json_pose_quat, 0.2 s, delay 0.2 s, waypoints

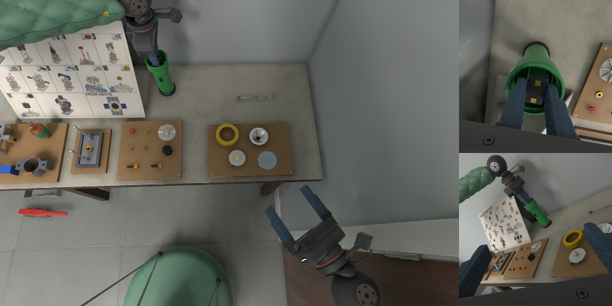R 411 -341 236, 82 57 -7, 49 -76 -43, 110. L 817 27 170, 2 1 -100, -100 -8 -2, 22. Camera 332 -200 789, 31 -1 -95, 5 -100 2
{"right": {"position": [0.411, -0.341, 0.236], "rotation": [0.342, -0.730, -0.056, -0.589], "gripper": 0.110}, "left": {"position": [0.817, 0.027, 0.170], "rotation": [0.008, -0.735, 0.678, -0.005], "gripper": 0.022}}

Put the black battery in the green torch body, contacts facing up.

{"right": {"position": [0.412, -0.341, 0.237], "rotation": [0.342, -0.730, -0.057, -0.589]}, "left": {"position": [0.817, 0.027, 0.152], "rotation": [0.002, -0.737, 0.676, -0.001], "gripper": 0.017}}
